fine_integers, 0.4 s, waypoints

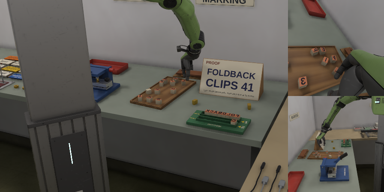R 161 -629 80, -7 8 -99, 98 -16 -8, 17, tips 15 25 124, 15 70 125, 6 43 74, -10 40 66. Base. Camera -1520 157 813, 87 -29 -41, -35 -94 -6
16102,-62924,8003,-23158,-19652,-7,1674,1539,2456,12386,1528,6955,12529,620,4304,7383,-979,4049,6564,0,0,0

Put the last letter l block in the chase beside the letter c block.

15879,-63020,7975,-23163,-19656,-29,1641,1551,2437,12388,1517,6891,12522,610,4320,7412,-977,4037,6511,-2,0,687
